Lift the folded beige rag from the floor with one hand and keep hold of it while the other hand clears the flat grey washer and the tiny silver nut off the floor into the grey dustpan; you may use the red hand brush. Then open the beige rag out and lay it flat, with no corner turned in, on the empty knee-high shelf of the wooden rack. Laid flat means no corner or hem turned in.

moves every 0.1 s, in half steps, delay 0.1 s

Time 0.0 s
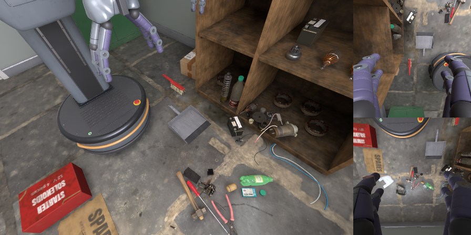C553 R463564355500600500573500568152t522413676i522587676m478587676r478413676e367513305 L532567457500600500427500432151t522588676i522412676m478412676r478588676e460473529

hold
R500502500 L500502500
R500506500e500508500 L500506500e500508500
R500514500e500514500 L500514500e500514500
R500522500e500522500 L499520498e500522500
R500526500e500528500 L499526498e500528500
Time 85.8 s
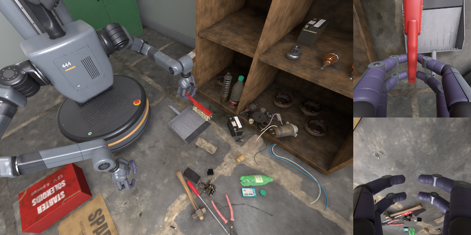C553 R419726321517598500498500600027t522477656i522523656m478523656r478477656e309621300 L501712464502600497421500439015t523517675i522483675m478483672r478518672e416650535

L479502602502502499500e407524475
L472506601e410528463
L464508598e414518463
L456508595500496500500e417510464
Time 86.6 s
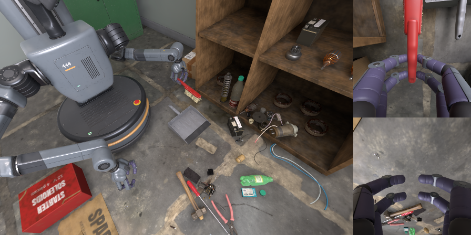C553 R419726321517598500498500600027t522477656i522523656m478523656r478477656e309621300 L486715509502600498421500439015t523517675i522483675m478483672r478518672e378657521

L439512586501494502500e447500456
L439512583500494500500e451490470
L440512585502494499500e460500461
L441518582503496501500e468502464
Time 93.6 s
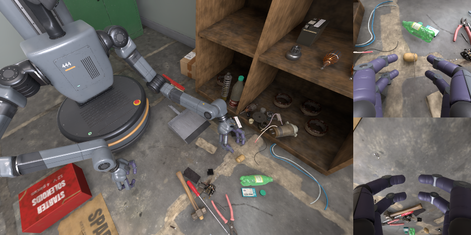C553 R419725321517599500498500600027t522477656i522523656m478523656r478477656e309621300 L571730365539572443418500443069t522544676i522456676m478456676r478544676e451678459

L547522445486498489500
L532516461490498493500
L515508480496500495500
hold
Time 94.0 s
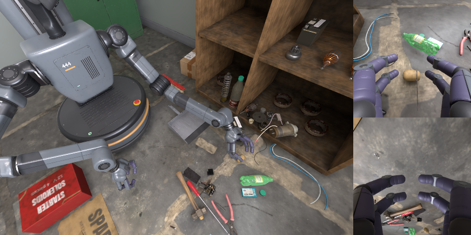C553 R419726321517599500498500600027t522477656i522523656m478523656r478477656e309621300 L581733354544565437418500443069t522544676i522456676m478456676r478544676e459672447

L498504501
hold
L500504500
L500516500498500501500
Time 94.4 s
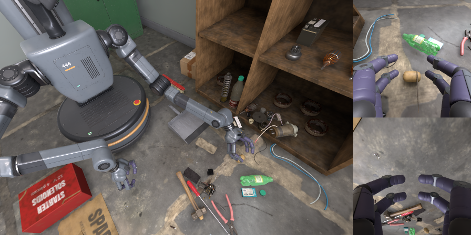C553 R419726321517599500498500600027t522477656i522523656m478523656r478477656e309621300 L581733353544564437418500443069t522544676i522456676m478456676r478544676e459672446

L500530500
L500540500
L500542500
L498532501
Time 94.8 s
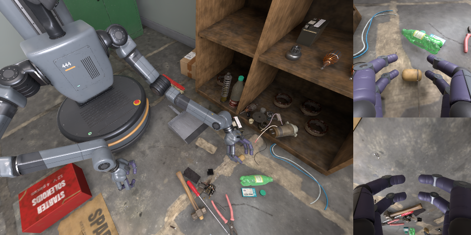C553 R419726321517599500498500600027t522477656i522523656m478523656r478477656e309621300 L581741353544564437418500443069t522544676i522456676m478456676r478544676e460671445

L498522501
L500510500
hold
hold
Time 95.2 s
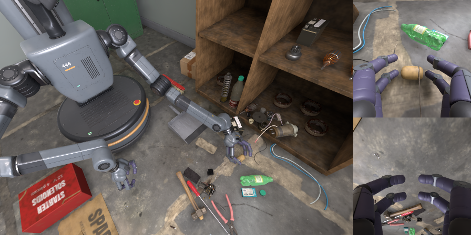C553 R419726321517599500498500600027t522477656i522523656m478523656r478477656e309621300 L581745354544564437418500443069t522544676i522456676m478456676r478544676e461670443

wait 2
Lt500492500i500508500m500508500r500492500
Lt500488500i500512500m500512500r500488500
Lt500488500i500512500m500512500r500488500
Lt500497499i500505499m500505499r500495499
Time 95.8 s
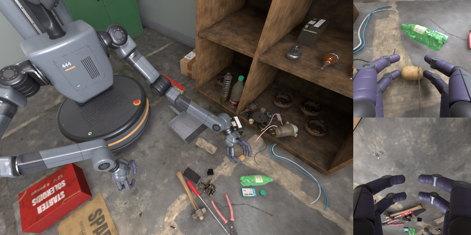C553 R419726321517599500498500600027t522477656i522523656m478523656r478477656e309621300 L581745354544564437418500443053t522536676i522464676m478462676r478537676e461670443

Lt500490497i500516496m500519495r500481495
Lt500480493i500531489m500536487r500465488
Lt500472489i500540482m500547480r500454480
Lt500483493i500526488m500543482r500457483
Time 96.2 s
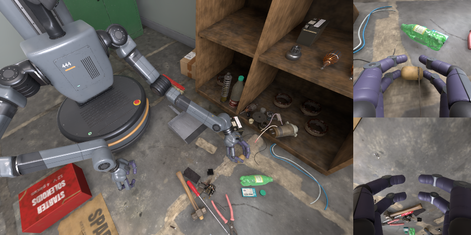C553 R419726321517599500498500600027t522477656i522523656m478523656r478477656e309621300 L581745354544564437418500443014t522519671i522486669m478464675r478536675e461670443

Lt500516507i500476510m500505501r500494501
Lm500506501r500494501
Li500474510m500507501r500492501
Lm500510499r500490499
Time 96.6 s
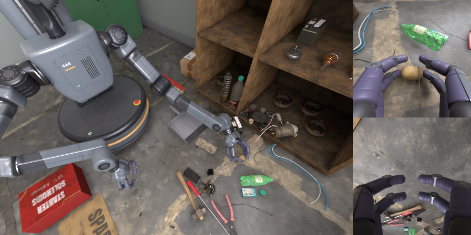C553 R419725321517599500498500600027t522477656i522523656m478523656r478477656e309621300 L581745354544564437418500443033t522527675i522476675m478463677r478537677e461670443

Lm500511498r500489498
L500490500m500512498r500488498
L500468500m500514498r500487498
L496448491m500515497r500486497e492510517
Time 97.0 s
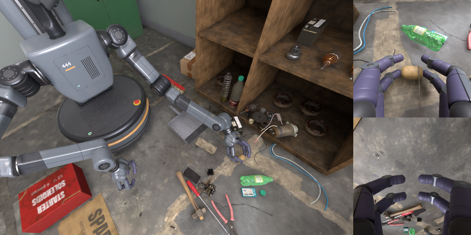C553 R419726321517599500498500600027t522477656i522523656m478523656r478477656e309621300 L581743354544564437418500443041t522530676i522470676m478463677r478537677e460670444

L486442474500502500500m500516497r500485497
L475454450500506500500m500517496r500483496
L464476427500510500500m500518496r500482496
L455494413500512500500m500519495r500481495
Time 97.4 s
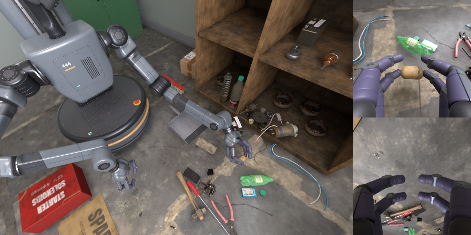C553 R419725321517599500498500600027t522477656i522523656m478523656r478477656e309621300 L577732345542564436416500445041t522530676i522470676m478464677r478537677e458672445

L454498411499512498500m500520495r500480495
L452496412499512498500m500521494r500479494
L452496412500512500500m500522494r500478494
L456504415500512500500m500523493r500477494
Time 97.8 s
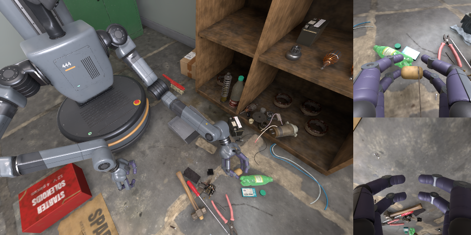C553 R419726321517599500498500600027t522477656i522523656m478523656r478477656e309621300 L566732325536564432412500453041t522530676i522470676m478464677r478536677e457670435

L458520420500510500500r500476493
L469536444500506500500m500524492r500475493
L486552474500504500500m500525492r500474492
L496554495m500526492
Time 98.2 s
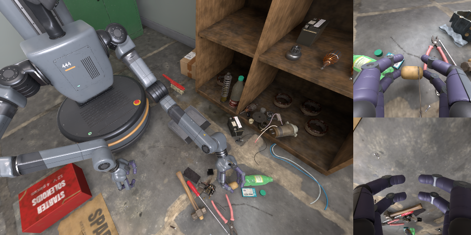C553 R419725321517599500498500600027t522477656i522523656m478523656r478477656e309621300 L558737310532564430409500459041t522530676i522470676m478464677r478536677e458663423

L501538502m500527492r500473492
L501518502m500528491r500472491
L501506502m500529491r500471491
Lm500530491r500470490
